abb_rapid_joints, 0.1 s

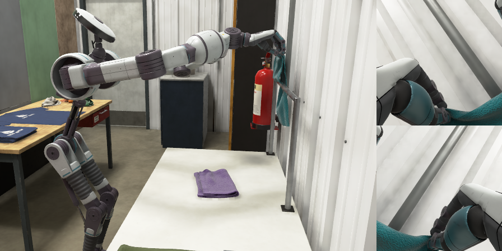R joints 122 25 -83 67 26 -47 66, 1075 -89 1424, 74 1 -67, 67 0 74, 0, tips 26 42 156, 31 62 155, 6 54 150. L joints 111 23 -62 68 19 -52 51, 1074 110 1422, 73 1 -68, -68 -1 -73, 0, tips 26 -44 155, 29 -65 155, 6 -59 151. Torso joints 489. Base. Camera 857 -1805 1502, -13 96 -26, 99 14 0
T_ROB_R: MoveAbsJ [122.1,25.0,-83.2,67.4,25.5,-46.8,65.7], vmax, fine, tool0;
T_ROB_R: g_MoveTo 0.0;
T_ROB_R: Set_thumb [26.4,42.3,155.9];
T_ROB_R: Set_index [31.0,62.2,154.6];
T_ROB_R: Set_middle [5.9,54.1,150.4];
T_ROB_L: MoveAbsJ [111.1,23.3,-61.8,68.1,19.3,-51.8,50.9], vmax, fine, tool0;
T_ROB_L: g_MoveTo 0.0;
T_ROB_L: Set_thumb [26.1,-43.7,155.0];
T_ROB_L: Set_index [29.1,-64.8,154.9];
T_ROB_L: Set_middle [5.8,-58.7,151.3];
Set_torso [488.9];
Set_base [0.0,0.0,0.0];

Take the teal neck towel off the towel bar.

T_ROB_R: MoveAbsJ [122.0,25.2,-83.2,67.9,25.0,-47.0,66.1], vmax, fine, tool0;
T_ROB_R: Set_thumb [26.6,87.2,136.5];
T_ROB_R: Set_index [27.9,39.5,143.3];
T_ROB_R: Set_middle [6.5,51.0,148.6];
T_ROB_L: MoveAbsJ [110.9,23.5,-61.8,68.5,18.9,-51.8,51.2], vmax, fine, tool0;
T_ROB_L: Set_thumb [26.1,-83.5,137.7];
T_ROB_L: Set_index [28.7,-41.5,143.8];
T_ROB_L: Set_middle [6.7,-54.8,149.4];
Set_torso [490.1];
Set_base [0.2,0.0,0.0];
